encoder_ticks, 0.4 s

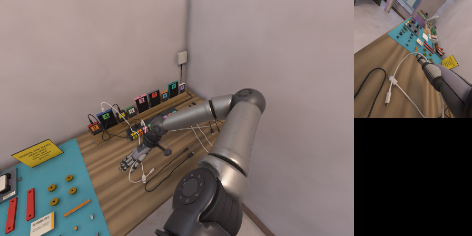R joints 46 103 107 126 -66 -35 -42, 337 -257 921, -7 7 -99, 66 75 0, 25, tips 47 87 63, 22 120 81, 4 129 86, -15 122 82. Torso joints 821. Base. Head -63 46. Camera 86 -74 1494, 31 -61 -72, -89 -45 0
2575,3224,3270,3483,1300,1653,1568,25,47,87,63,22,120,81,4,129,86,-15,122,82,821,0,0,2048,1330,2575

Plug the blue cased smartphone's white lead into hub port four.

2575,3224,3270,3483,1300,1653,1568,25,47,88,62,23,120,81,4,129,86,-14,121,83,821,0,0,2048,1330,2575
